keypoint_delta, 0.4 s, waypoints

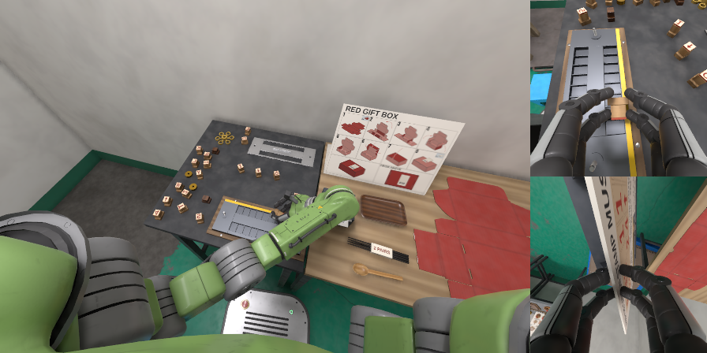R 655 441 -214, 34 93 -15, 0 16 99, 0, tips 19 -7 145, 18 7 146, -18 7 146, -18 -6 146. L 48 668 310, -60 76 24, 37 0 93, 14, tips 18 15 147, 18 -15 146, -18 -18 148, -18 19 148. Base. Head 8 55. Camera 1559, 0 82 57, 100 0 0

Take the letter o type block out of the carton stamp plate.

R499499501501498494501499503t500523486i501464475m501465477r500537471 L474481529550535483547535474t500500500i500500500m500510496r500489497 B500500500
